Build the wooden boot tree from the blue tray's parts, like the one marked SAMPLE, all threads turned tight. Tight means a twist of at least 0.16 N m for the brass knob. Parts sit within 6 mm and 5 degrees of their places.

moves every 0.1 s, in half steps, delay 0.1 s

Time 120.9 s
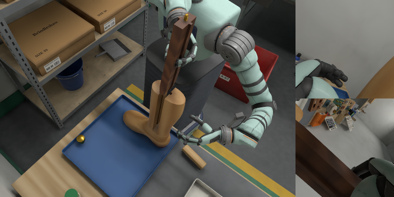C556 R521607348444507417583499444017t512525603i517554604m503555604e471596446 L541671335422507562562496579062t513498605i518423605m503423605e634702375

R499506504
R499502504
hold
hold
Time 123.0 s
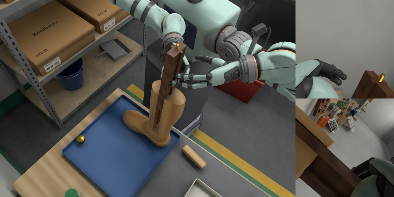C556 R520627348444507418582496443017t512525603i517554604m503555604e467608439 L531602343429541558563499578072t513503605i518418605m503419605e632633345

L497464508
L499482504499500502500
L499494504
hold
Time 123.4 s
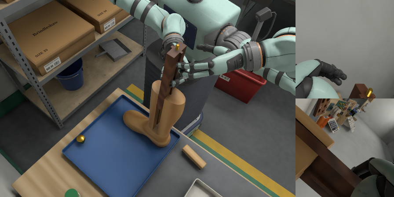C556 R520627348444507418582496443017t512525603i517554604m503555604e467608439 L530598343429541557563500578072t513503605i518418605m503419605e631630346

Rt504528487
hold
hold
R501498503
hold
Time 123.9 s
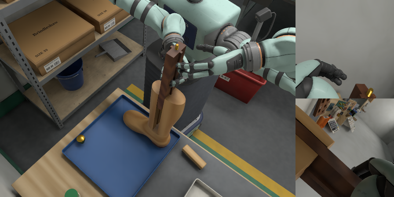C556 R520627348444507418582496443017t512525603i517554604m503555604e467608439 L530598343429541557563500578072t513503605i518418605m503419605e631630346

hold
hold
L489502512
L478508521
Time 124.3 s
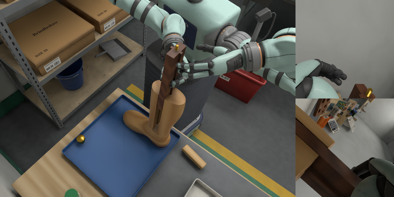C556 R520628348444507418582496443017t512525603i517554604m503555604e467609439 L529599344429541557563500578072t513503605i518418605m503419605e631629346

L473510525
L473512525t500497500i500502500m500502500
L481508521t500492500i500508500m500508500
L488504514t500488500i500511500m500512500
